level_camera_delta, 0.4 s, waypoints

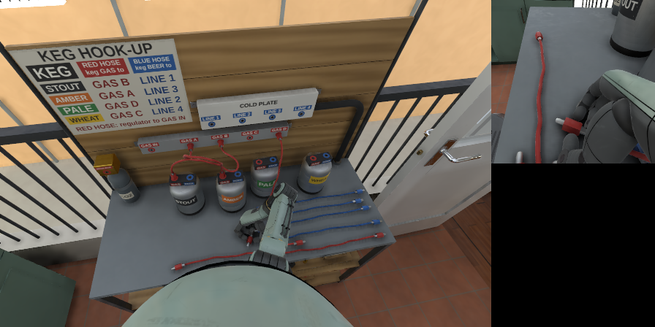R 20 953 363, -2 87 -50, -95 15 29, 12, tips 22 34 128, 23 78 130, 7 53 90, -14 48 80. Base. Camera 953, 0 78 63, 100 0 0

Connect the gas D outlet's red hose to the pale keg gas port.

R501505500500500499493t500504500i500494501m500500500r500500499 B500500500
